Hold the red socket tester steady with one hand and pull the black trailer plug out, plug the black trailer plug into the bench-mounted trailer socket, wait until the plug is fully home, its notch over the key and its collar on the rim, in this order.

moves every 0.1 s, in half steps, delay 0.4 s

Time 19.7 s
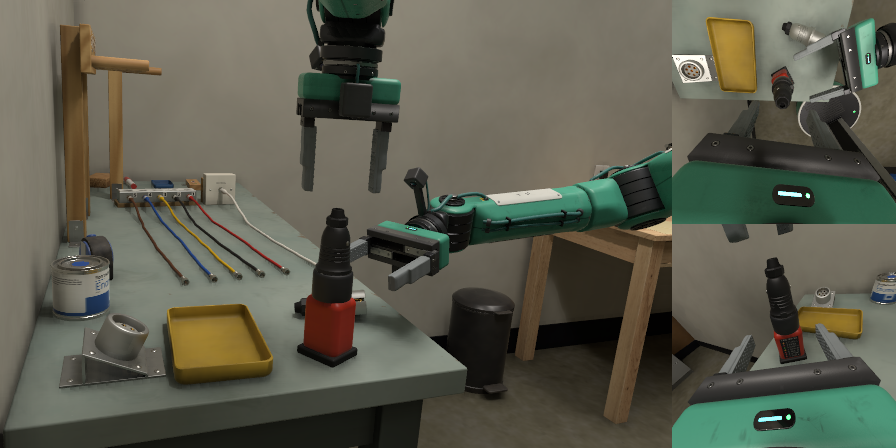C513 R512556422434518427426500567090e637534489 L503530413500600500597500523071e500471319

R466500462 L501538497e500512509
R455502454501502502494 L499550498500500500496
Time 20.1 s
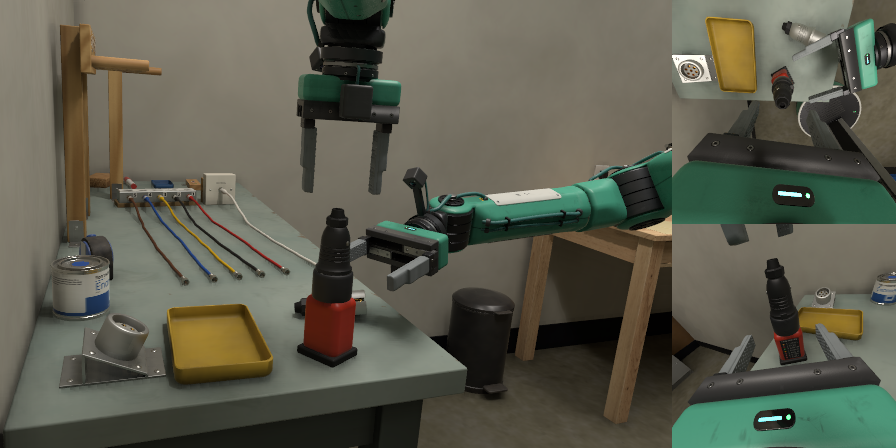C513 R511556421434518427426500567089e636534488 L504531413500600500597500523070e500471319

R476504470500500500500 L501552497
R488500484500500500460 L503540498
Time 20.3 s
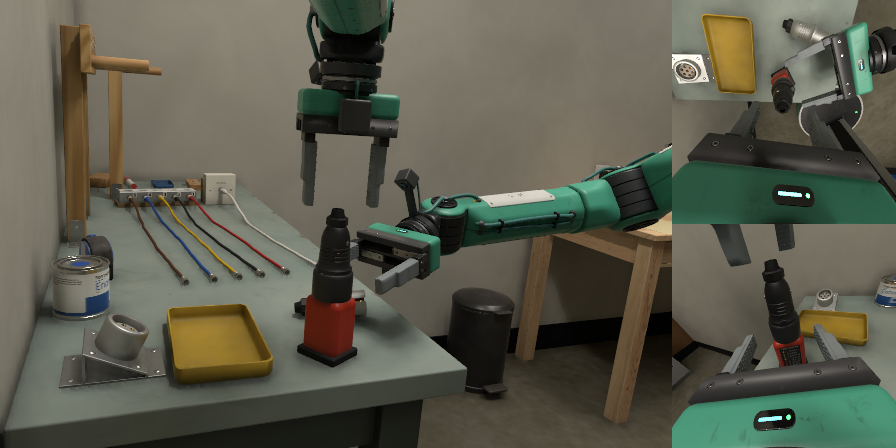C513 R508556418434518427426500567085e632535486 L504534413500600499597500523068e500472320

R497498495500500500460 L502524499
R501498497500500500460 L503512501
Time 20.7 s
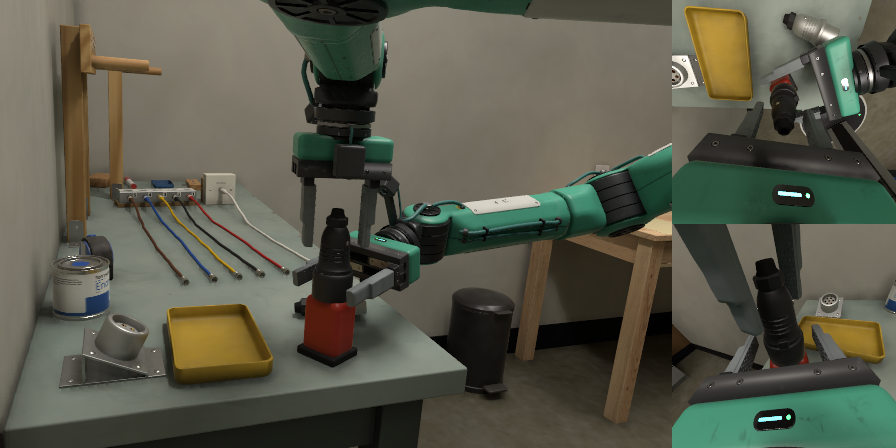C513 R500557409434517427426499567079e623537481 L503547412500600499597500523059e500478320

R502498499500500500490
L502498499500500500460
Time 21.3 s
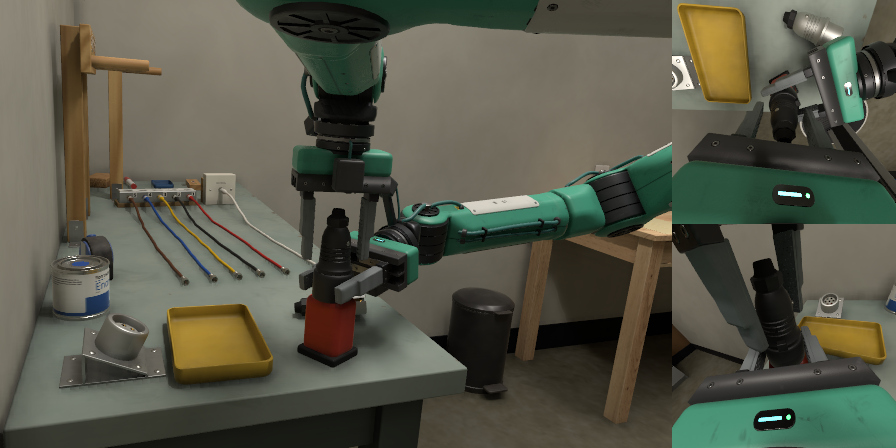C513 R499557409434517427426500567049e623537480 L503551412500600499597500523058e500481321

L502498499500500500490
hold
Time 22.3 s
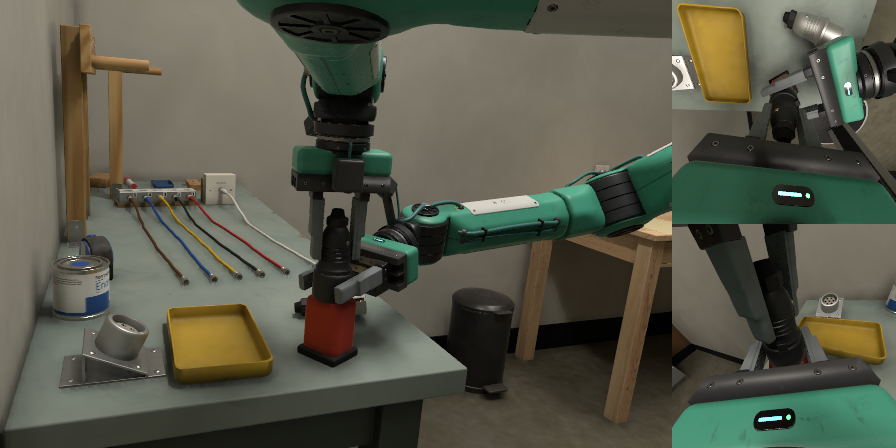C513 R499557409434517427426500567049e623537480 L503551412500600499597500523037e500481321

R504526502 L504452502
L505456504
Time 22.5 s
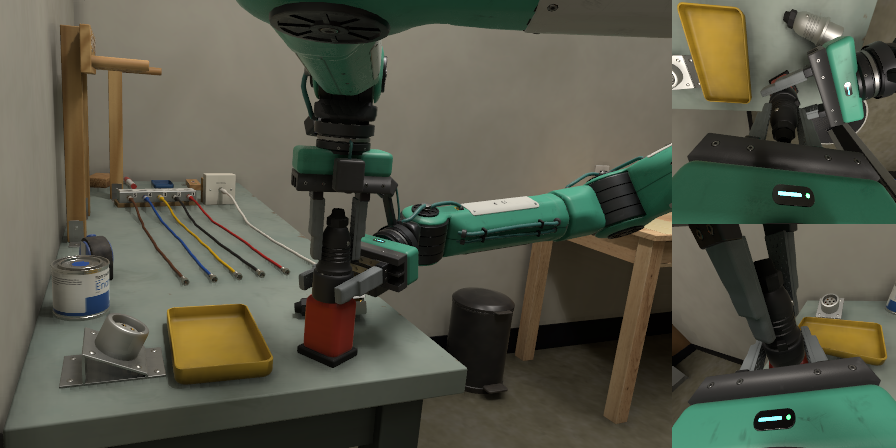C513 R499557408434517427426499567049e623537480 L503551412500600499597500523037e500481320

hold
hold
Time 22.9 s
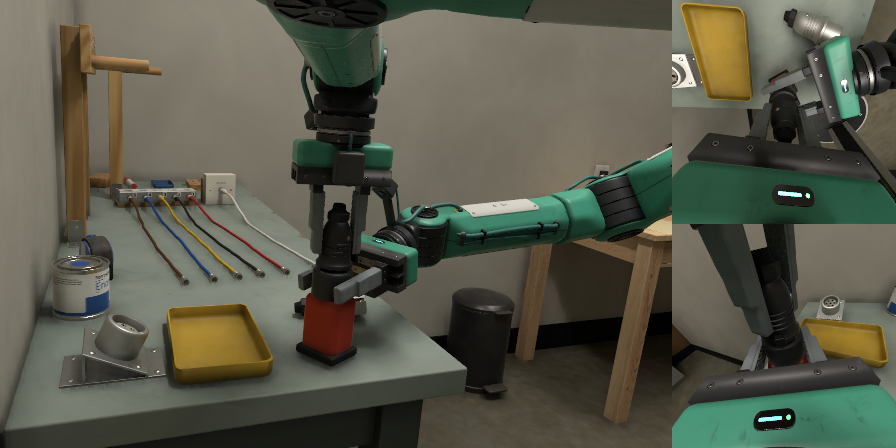C513 R499558408434516427426499567049e623538480 L503548412500600499597500523037e500479320

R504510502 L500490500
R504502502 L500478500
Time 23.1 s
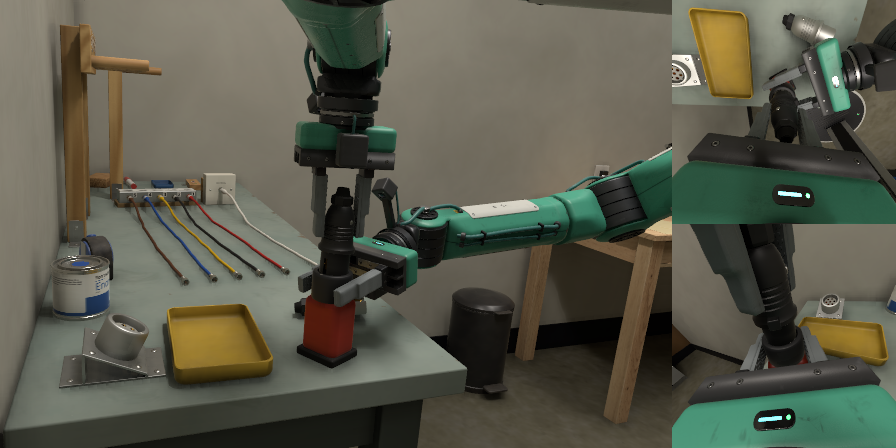C513 R499558408434516427426499567049e622539479 L504543412500600499597500523038e500476320

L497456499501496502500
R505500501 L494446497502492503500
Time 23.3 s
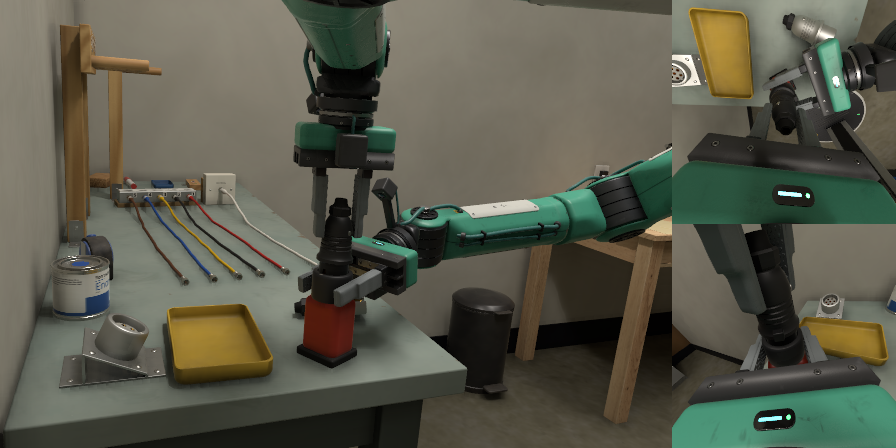C513 R499558408434516427426499567049e622539479 L503544412500600499597500523035e500476320

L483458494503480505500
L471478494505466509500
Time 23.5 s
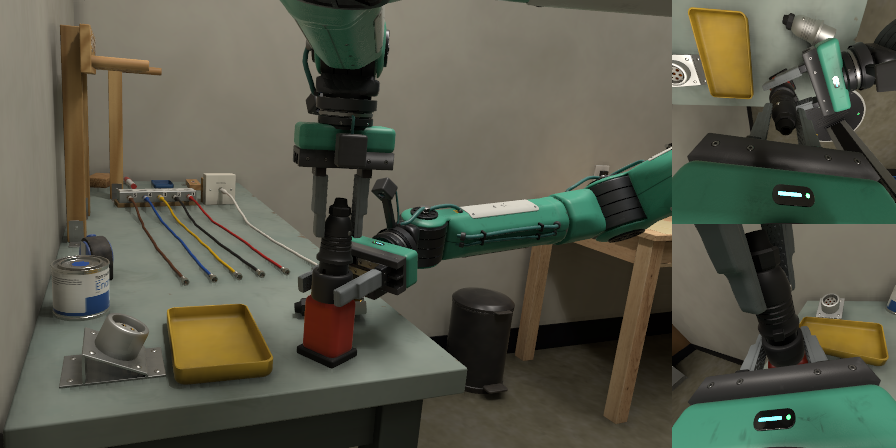C513 R499558408434516427426499567049e622539479 L503543412501600499597500523035e500477320

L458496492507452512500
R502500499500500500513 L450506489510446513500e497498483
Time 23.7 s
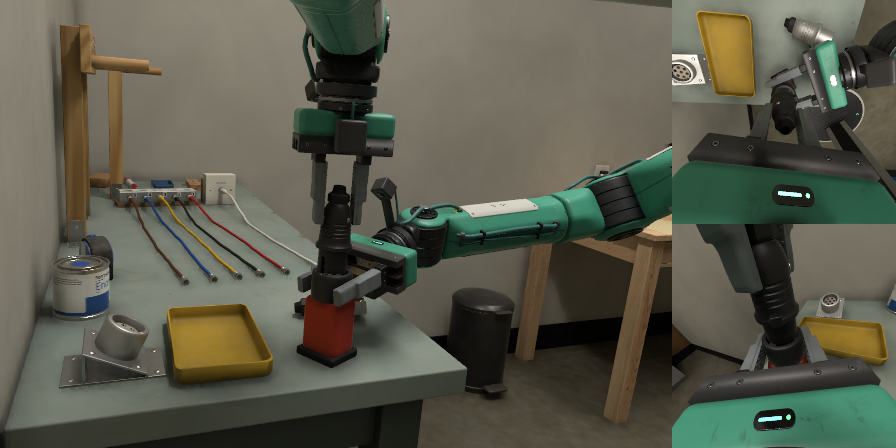C513 R499558408434516427426499567049e622538480 L502538412500600500597500525035e500475320

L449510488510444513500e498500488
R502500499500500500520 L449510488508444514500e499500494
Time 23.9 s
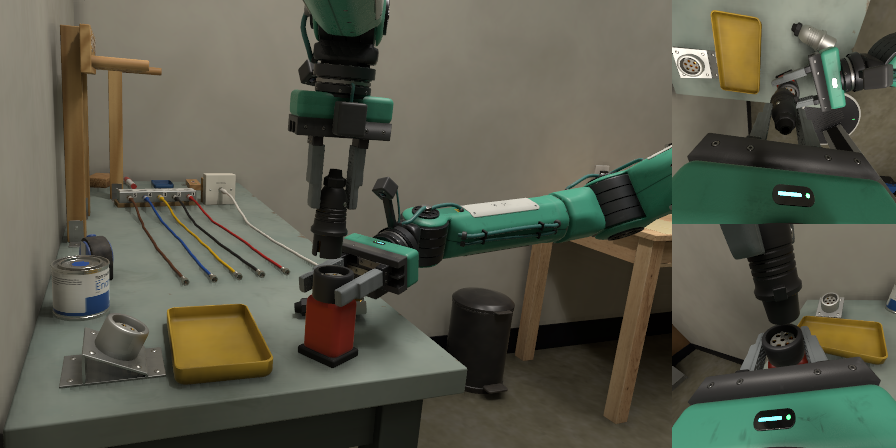C513 R499558408434517427426499567049e623538480 L500534412497600501594502533035e500472319

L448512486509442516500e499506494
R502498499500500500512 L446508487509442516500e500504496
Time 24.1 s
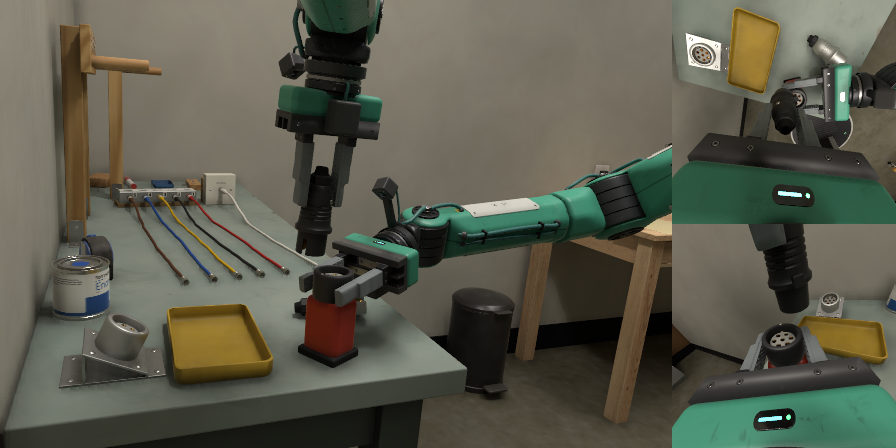C513 R499558408434517427426499567049e623538480 L495535411492600503586505550035e500472317

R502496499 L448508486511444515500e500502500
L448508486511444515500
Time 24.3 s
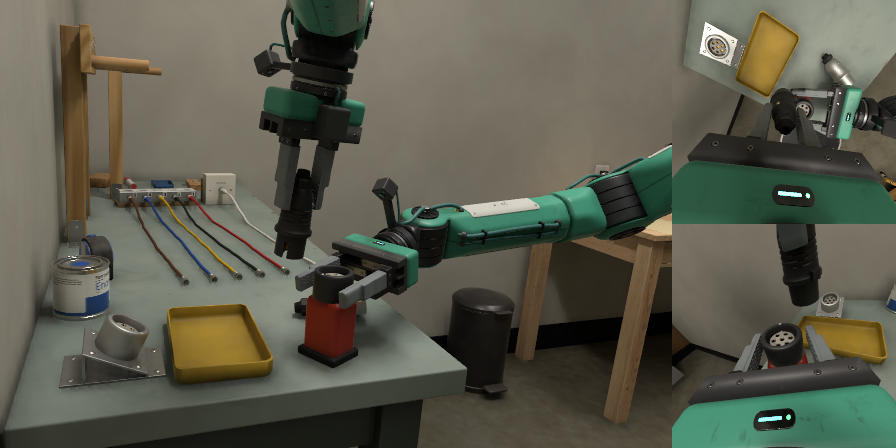C513 R499558408434517427426499567073e623538479 L490536410487599504574507567035e500471315

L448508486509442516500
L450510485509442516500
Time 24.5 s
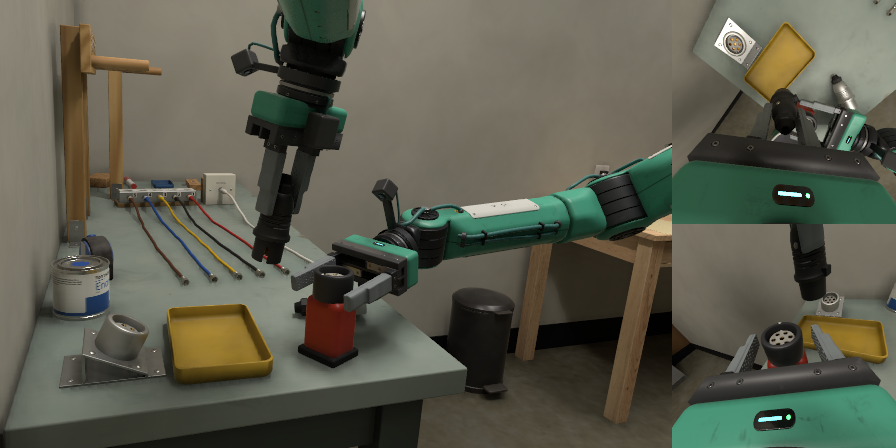C513 R499559408434517427426499567088e623538479 L484537408480598504558509581035e499472314

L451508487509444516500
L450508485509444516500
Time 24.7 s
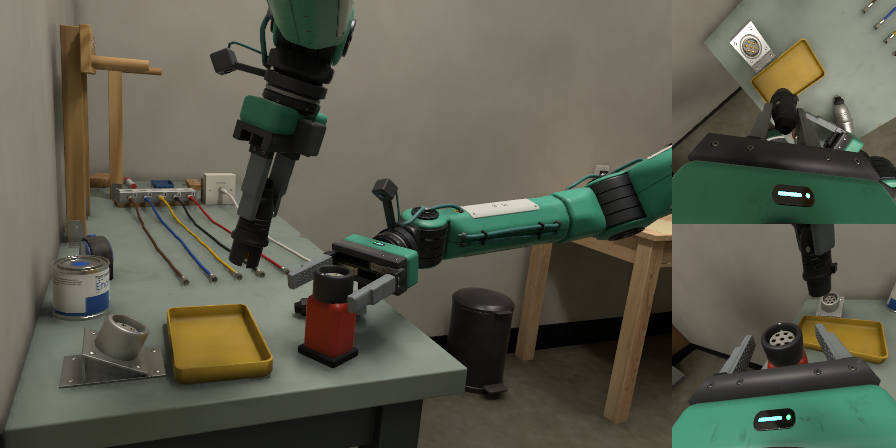C513 R499558408434517427426499567090e623538480 L479538407476597503544508589035e499472313

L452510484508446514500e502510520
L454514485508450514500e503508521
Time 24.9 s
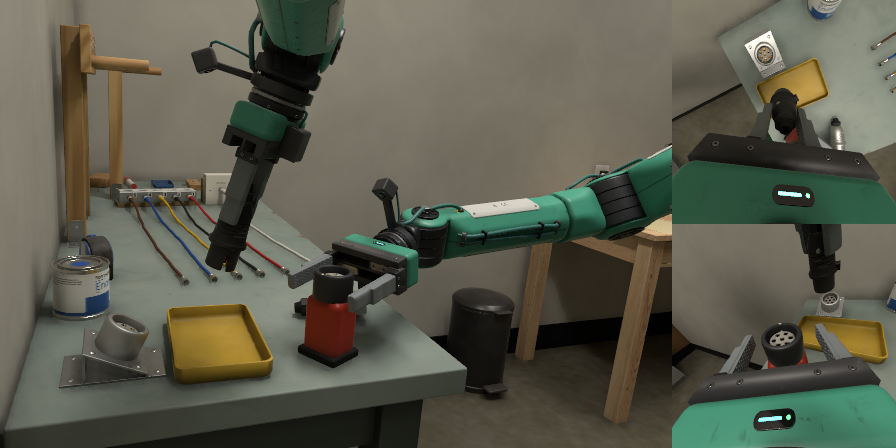C513 R499558408434517427426499567090e623538480 L472539405469595499518507598035e499472314

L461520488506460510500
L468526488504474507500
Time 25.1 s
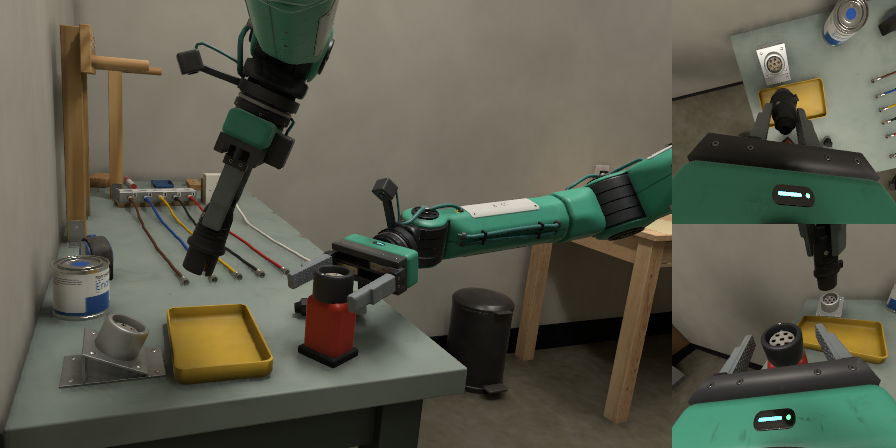C513 R499558408434517427426499567090e623538480 L467541404464593496497504600035e499474315

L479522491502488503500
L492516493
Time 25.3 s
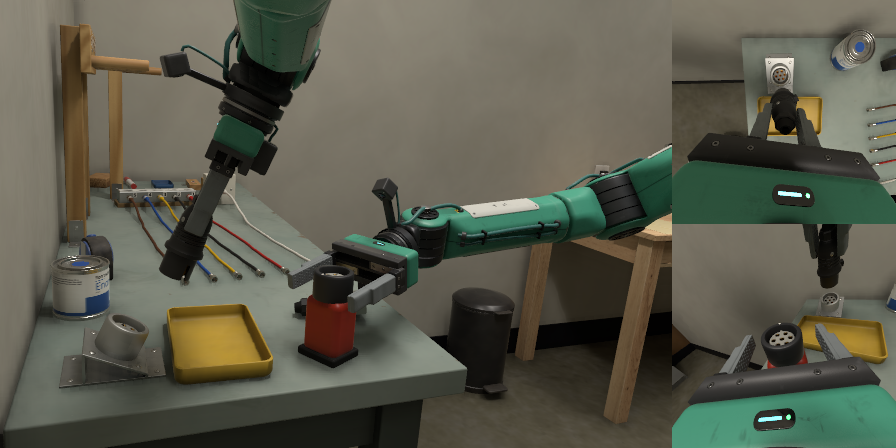C513 R499558408434517427426499567090e623538480 L463542403462592492482501598035e500475316

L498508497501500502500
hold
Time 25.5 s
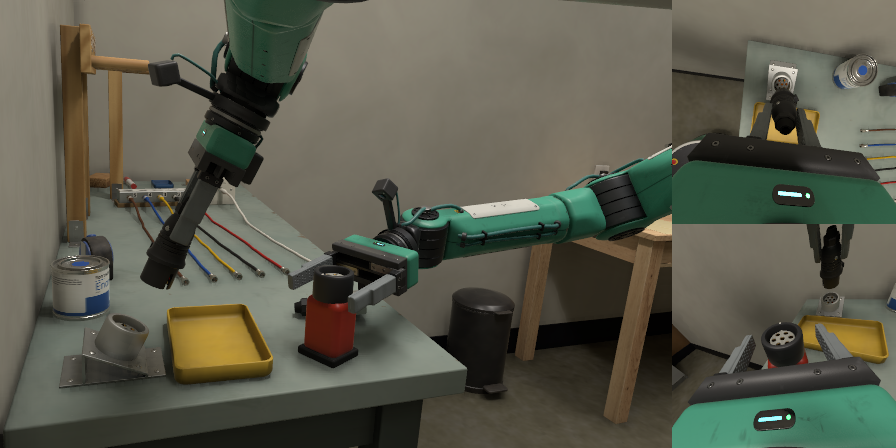C513 R499558408434517427426499567090e623538480 L457545401460591487464498593035e500476318

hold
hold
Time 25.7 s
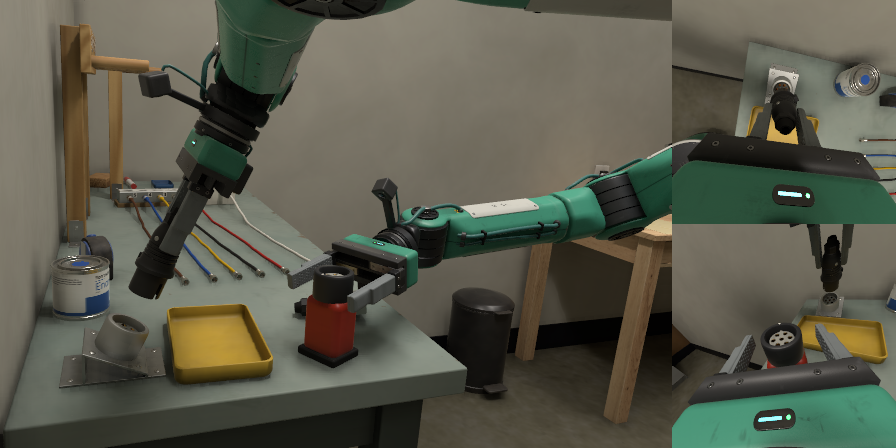C513 R499558408434517427426499567090e623538480 L455547400459590486461497592035e500478319

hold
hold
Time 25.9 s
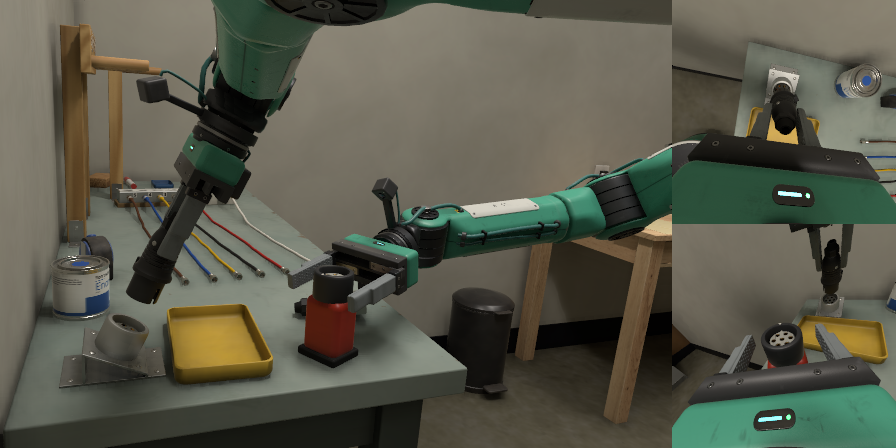C513 R499558408434517427426499567090e623538480 L455548400459590487461496592035e500478319

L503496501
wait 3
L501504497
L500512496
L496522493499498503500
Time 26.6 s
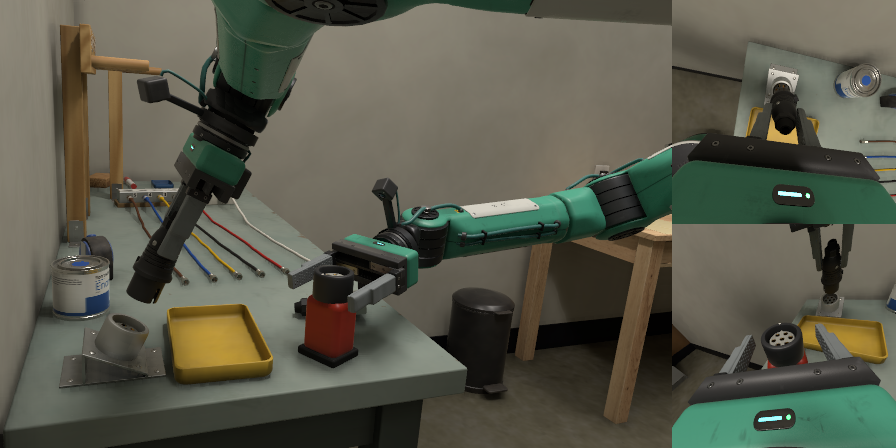C513 R499558408434517427426499567090e623538480 L455548400459590487461496592035e500478319

L492526493
L493524495499498503500
L493522495
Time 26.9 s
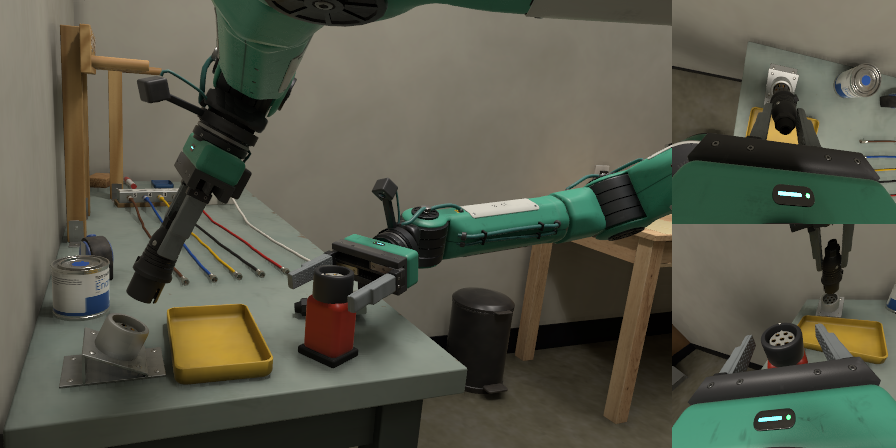C513 R499558408434517427426499567090e623538480 L455549400459590487462496592035e500479319

L494518497501500502500
L495518496
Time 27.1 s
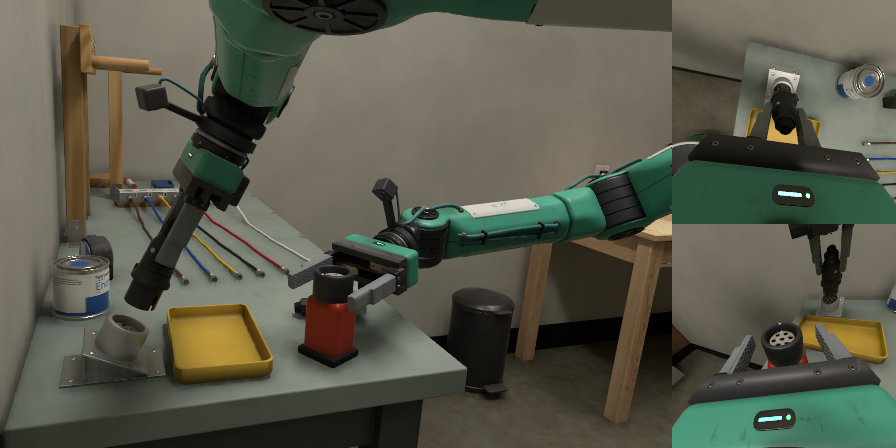C513 R499558408434517427426499567090e623538480 L454551399458590486461496592035e500480319

L494516494
L494518497e502510508
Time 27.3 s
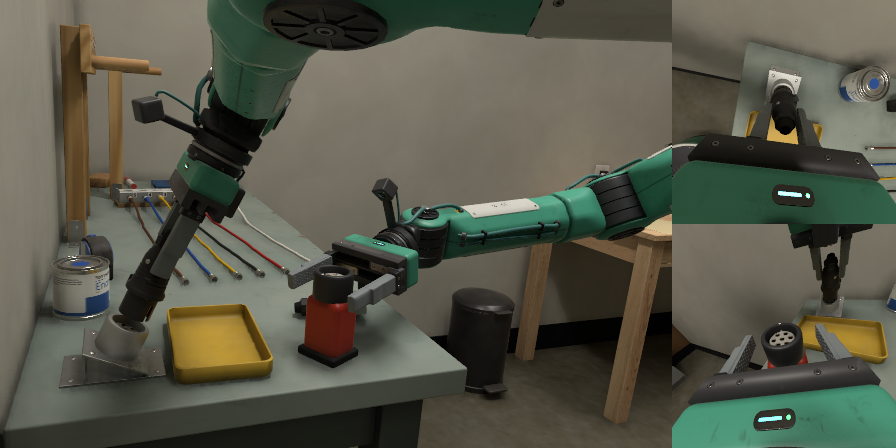C513 R499558408434517427426499567090e623538480 L453554399458589486460496592035e500482319

L494512497e502504508
L499506498
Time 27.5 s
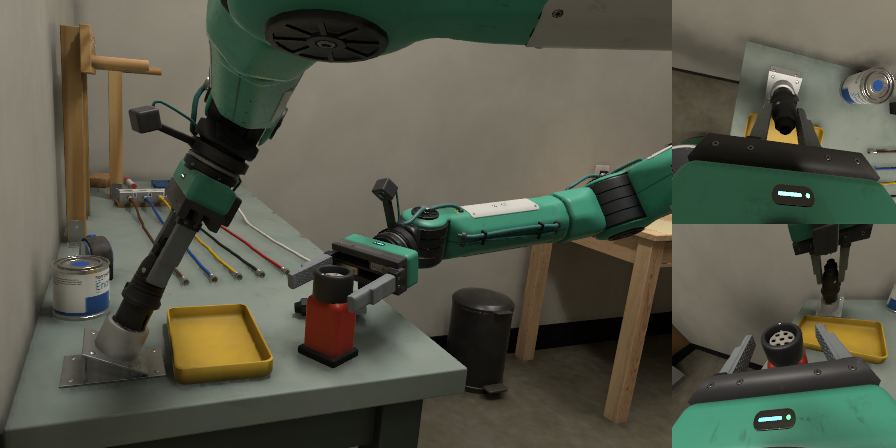C513 R499558408434517427426499567090e623538480 L452556399457589486460496592035e500483319

hold
L499504498
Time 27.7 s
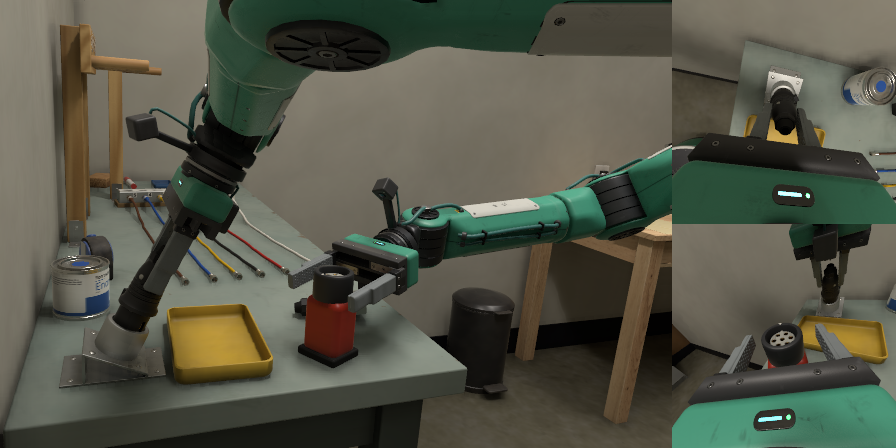C513 R499558408434517427426499567090e623538480 L451558398457589486460496592035e500484319

hold
hold
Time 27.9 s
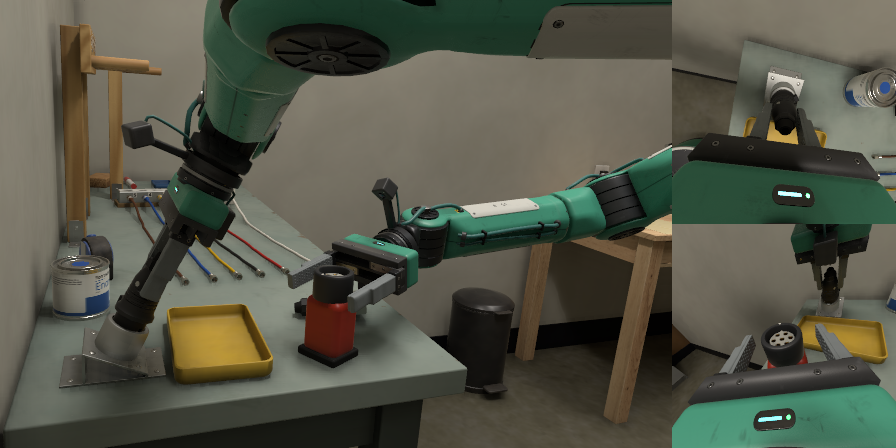C513 R499558408434517427426499567090e623538480 L451560398457589486460496592035e500484320

L496508498
L496512498
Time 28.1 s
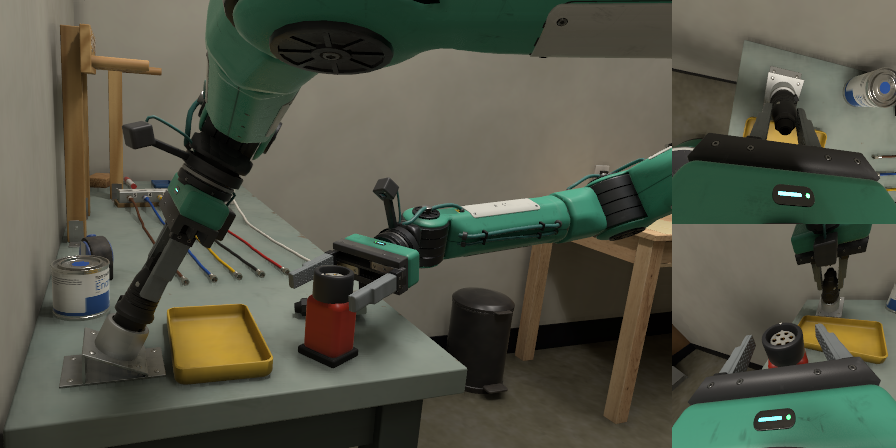C513 R500558408434517427426499567090e623538480 L451560398457589486460496592035e500484320

L493518495
L490526494
L487530494
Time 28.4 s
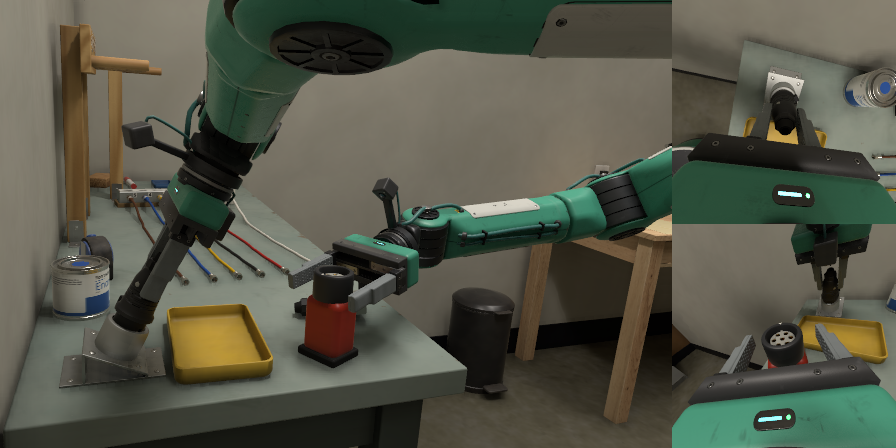C513 R499558408434517427426499567090e623538480 L451560398457589486460496592035e500484320

L484536493
L482544492
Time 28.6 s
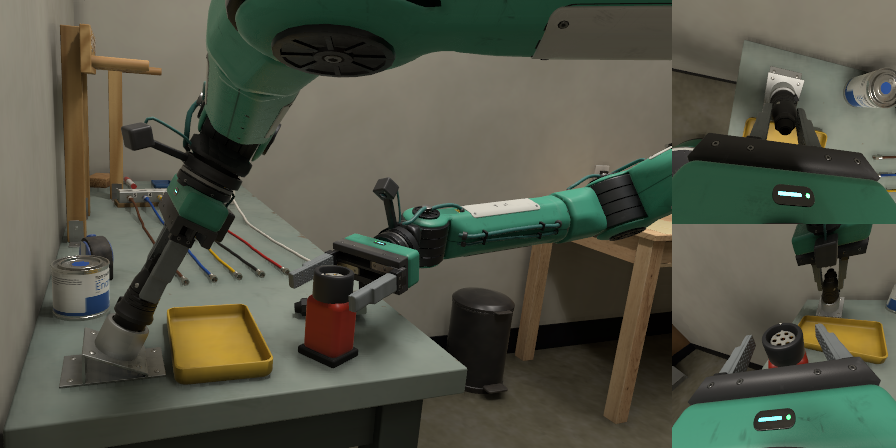C513 R500558408434517427426499567090e623538480 L450561398457589485460496592035e500485320

L478550490
L478550490
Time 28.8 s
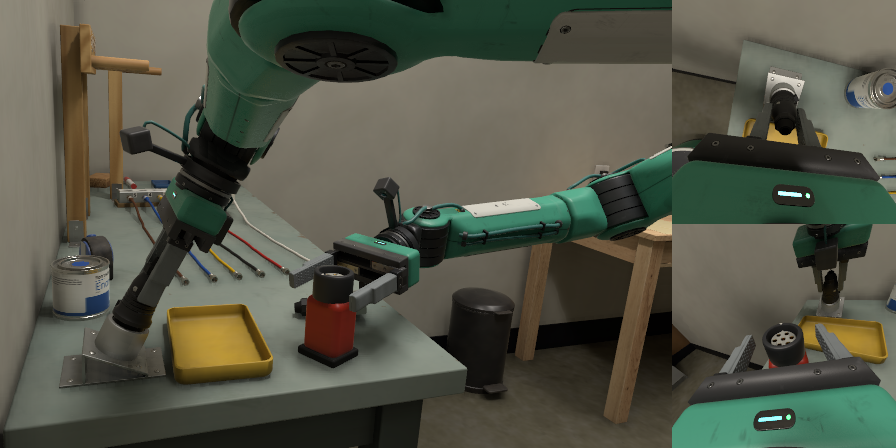C513 R500558408434517427426499567090e623538480 L450561398457589485460496592035e500485320

L479550491
L482546492
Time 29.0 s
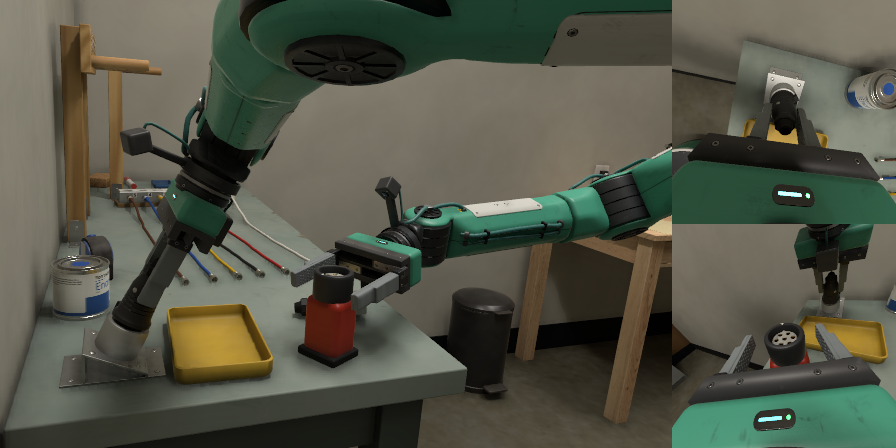C513 R500558408434517427426499567090e623538479 L450562398457589485460496592035e500486321

L484538493
L490528494
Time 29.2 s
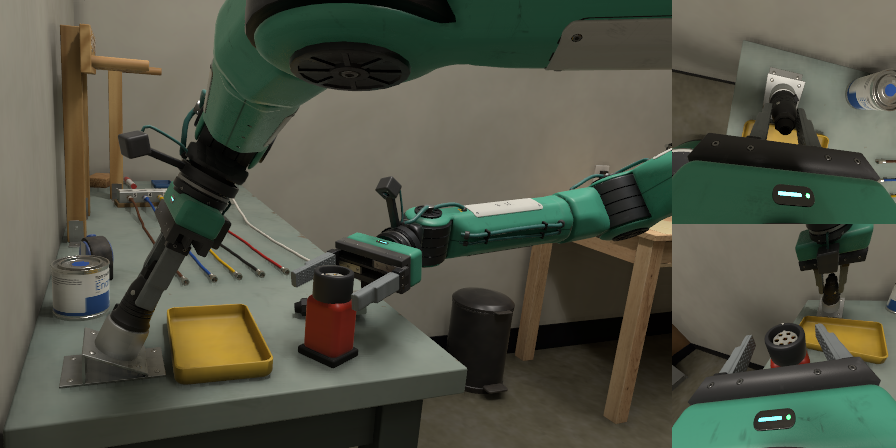C513 R500558408434517427426499567090e623538479 L449562398457589485460496592035e501487322

L495516496
L498510497
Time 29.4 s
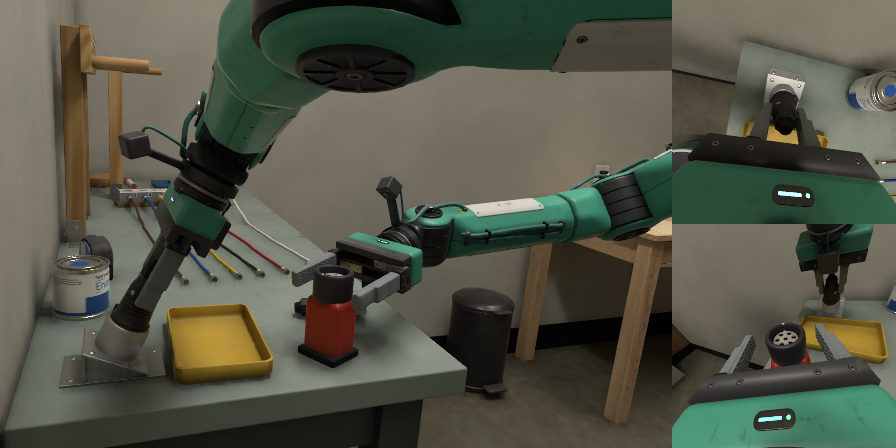C513 R500558408434517427426499567090e622538479 L449563397456589485460496591035e501487322

L499506498e499496503
L499504498
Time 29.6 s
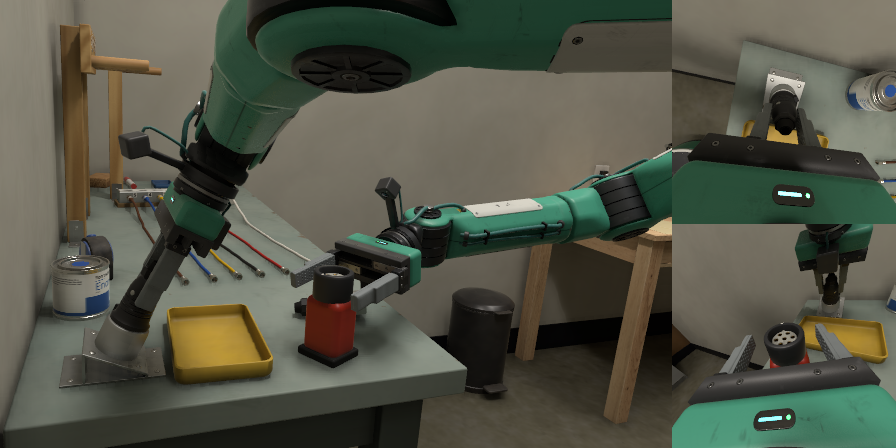C513 R500558408434517427426499567090e622538479 L449563397457589485460496591035e501487322

hold
hold
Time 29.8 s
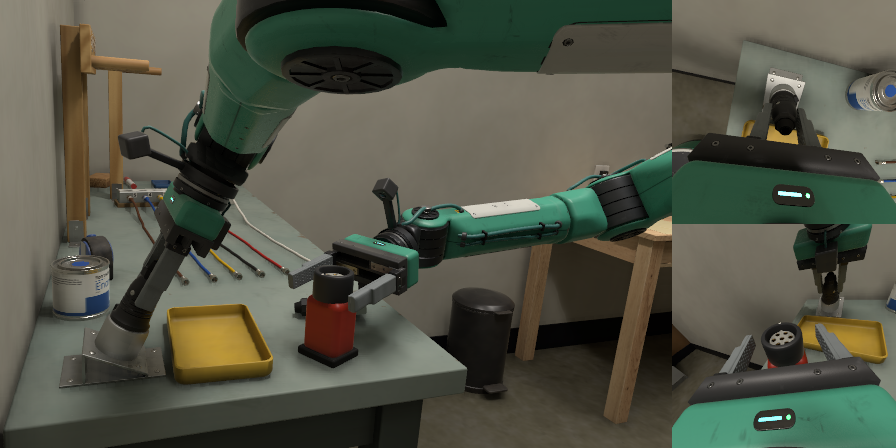C513 R499558409434517427426499567090e622538479 L449563397457589485460496591035e500487321

hold
L502500499
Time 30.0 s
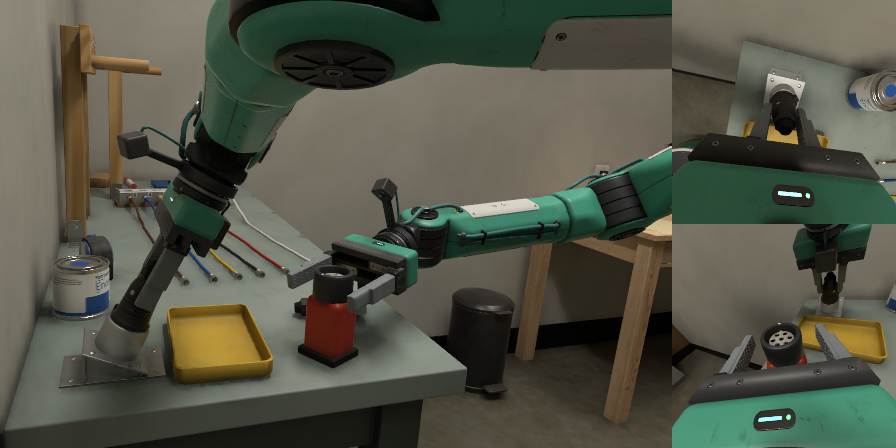C513 R499558409434517427426499567090e622538480 L449563397457589485460496591035e500486321

L503496501
L504492500
L505490501
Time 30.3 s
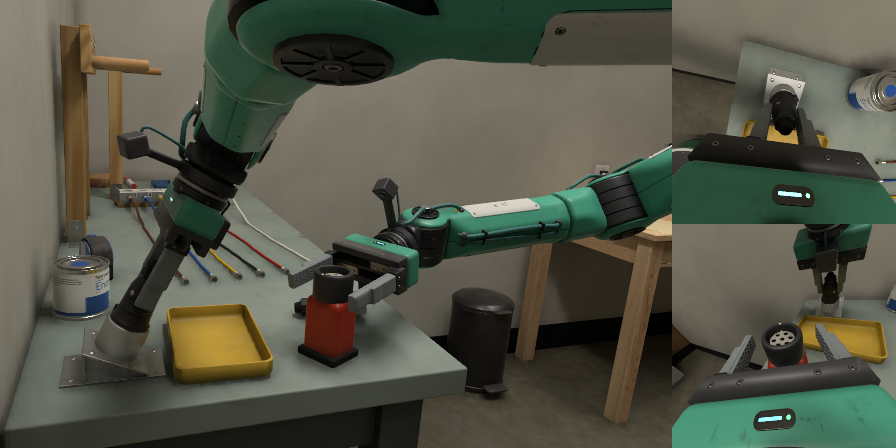C513 R499558408434517427426499567090e623538480 L449563397457589485460496591035e500486321

L505488501
hold
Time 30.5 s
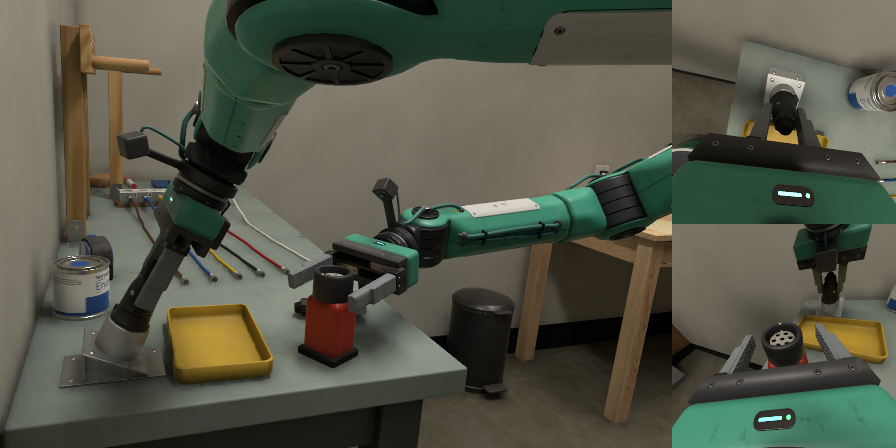C513 R499558408434517427426499567090e623538480 L449563397457589485460496591035e500485321

hold
L505488501500502500527
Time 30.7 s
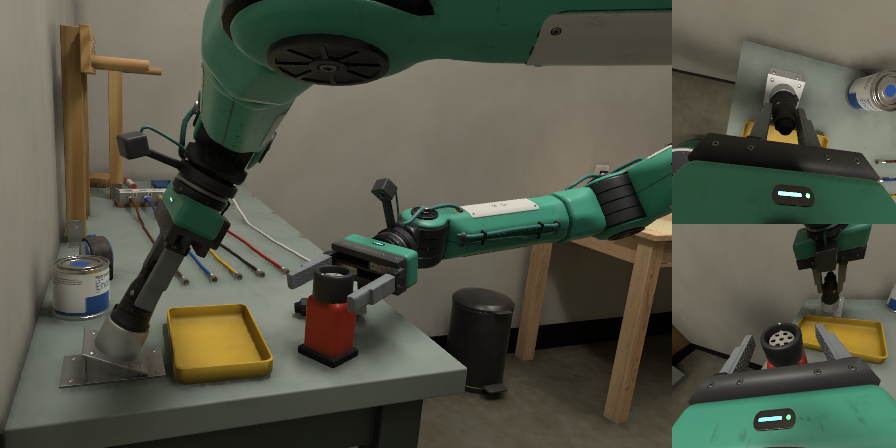C513 R499558408434517427426499567090e623538480 L449563397457589485460496591035e500485320

hold
hold
L504498500
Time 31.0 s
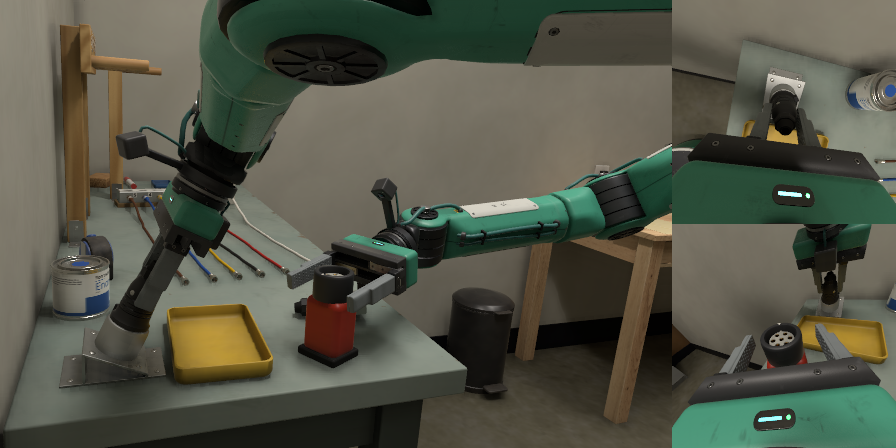C513 R499558408434517427426499567090e623538480 L449563397457589485460496592035e500485320

R502498503 L503498501
R509496508 L505492501
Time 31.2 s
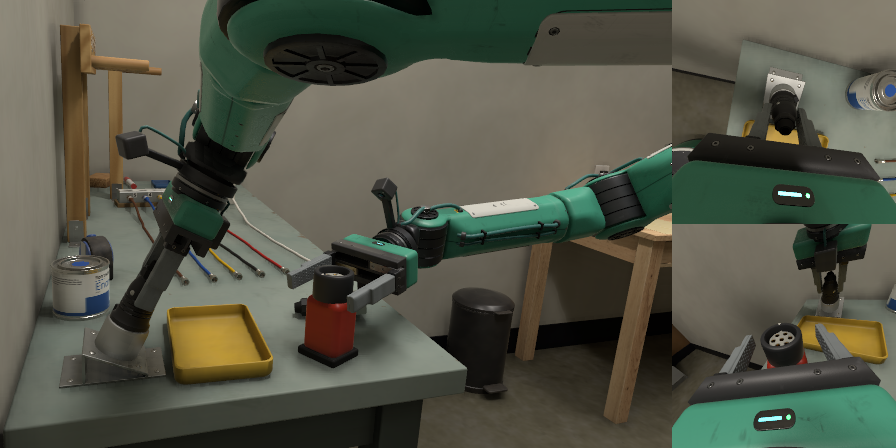C513 R499558408434517427426499567090e623538480 L449562398457589486460496592048e500485320

R520494519 L513478502500500500507
R531492531 L521462504
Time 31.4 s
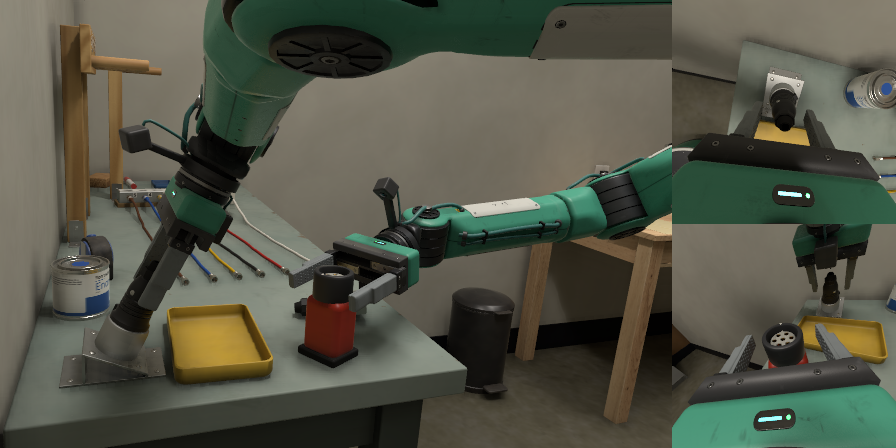C513 R499558408434517427426499567090e623538480 L450561398457589486461496592062e500485320

R539486540e535488529 L526450506500500500504
R541480543 L529442506
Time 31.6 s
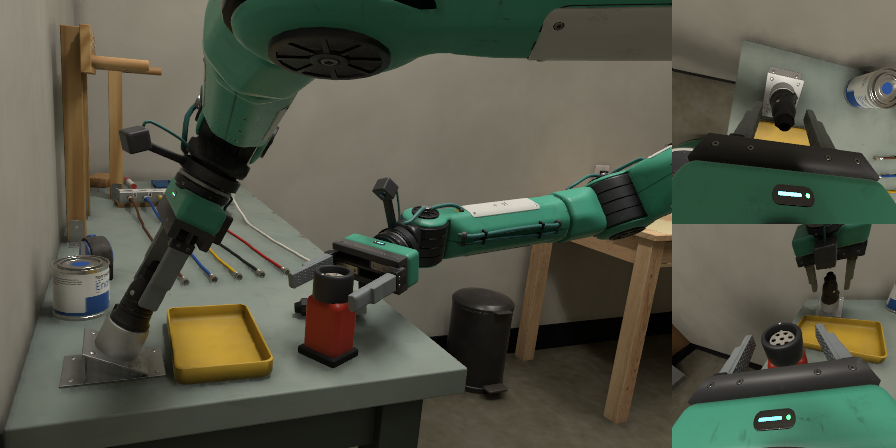C513 R500558409434517427426499567090e623538480 L450561398457589486461496592062e500485320

R540474542 L530438508
R539468540 L532436507e501464506
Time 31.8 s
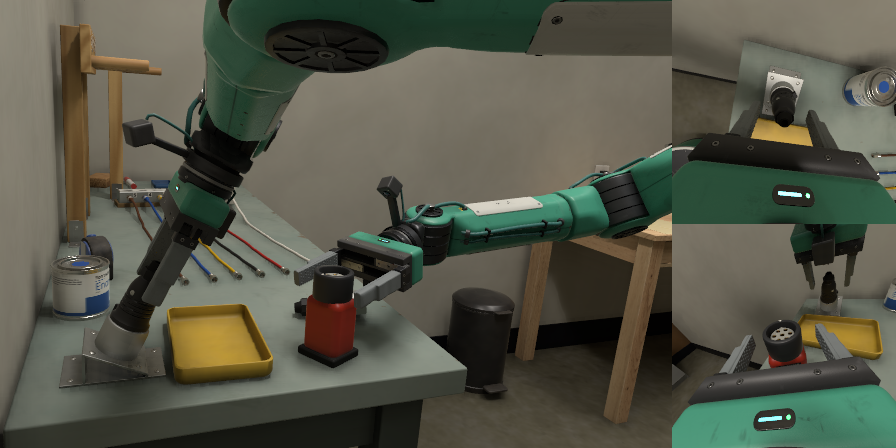C513 R501558410434517427426499567090e625537481 L451559398457589486461496592069e500484320

R532470532 L529444506
R523476524 L521460504
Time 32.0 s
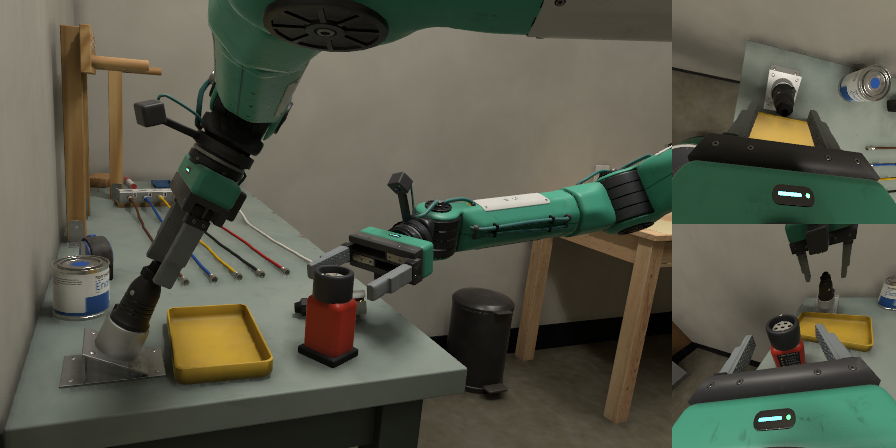C513 R506556416434517427426499567090e629536484 L454553399457589486461496592073e500481319

R514486513 L511478503500500500503
hold
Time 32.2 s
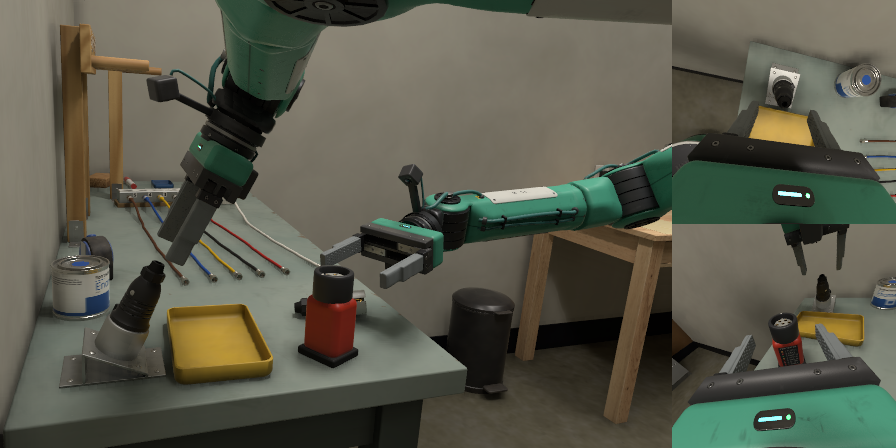C513 R509554419434517427426499567090e634534488 L456548400457589486461496592073e500478318

hold
L502498496
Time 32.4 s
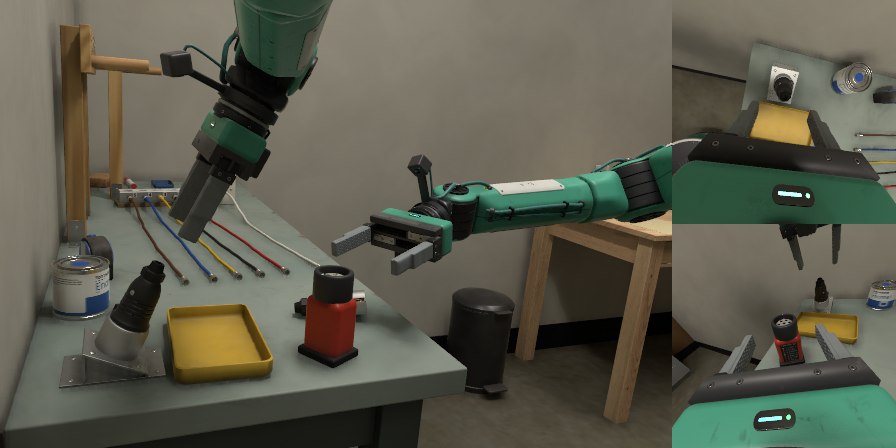C513 R513551424434517427426499567090e637532491 L460541401457589486461496592073e500474318

hold
hold
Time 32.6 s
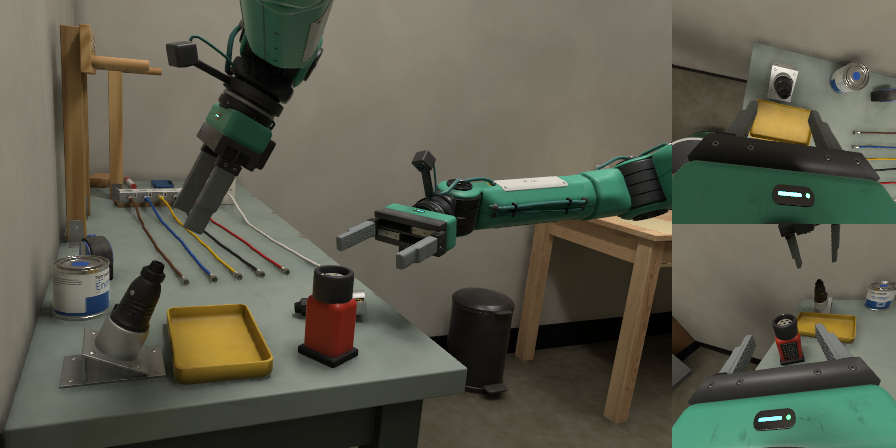C513 R514549425434517427426499567090e639531492 L460539401457589486461496592076e500473318

hold
hold
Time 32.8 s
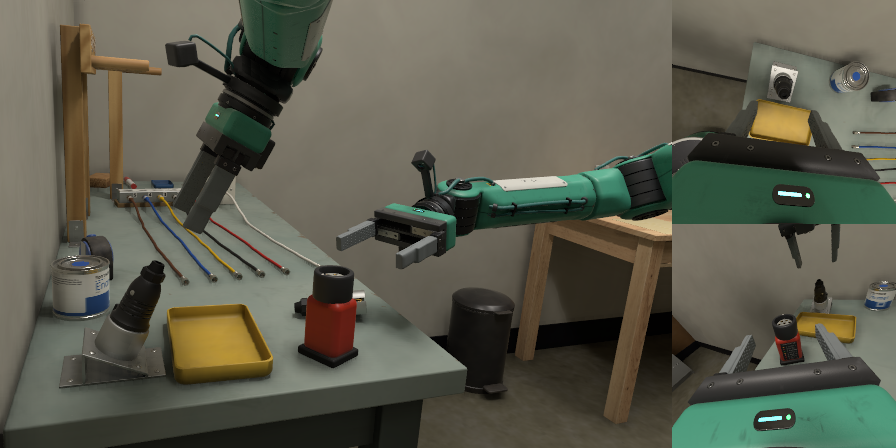C513 R514549425434517427426499567090e639531492 L460539401457589486461496592076e500473318

hold
L502498499
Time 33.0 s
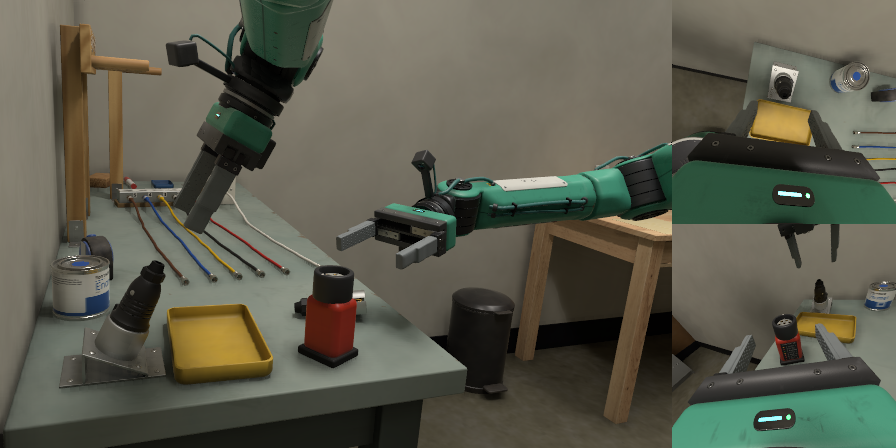C513 R514549425434517427426499567090e639531492 L461539401457589486461496592076e500473318

hold
hold
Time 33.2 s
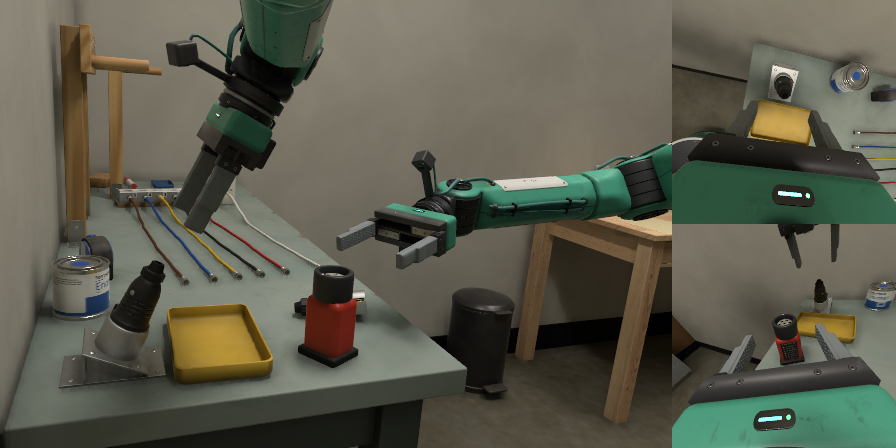C513 R514549425434517427426499567090e639531492 L461539401457589486461496592076e500473318

hold
hold
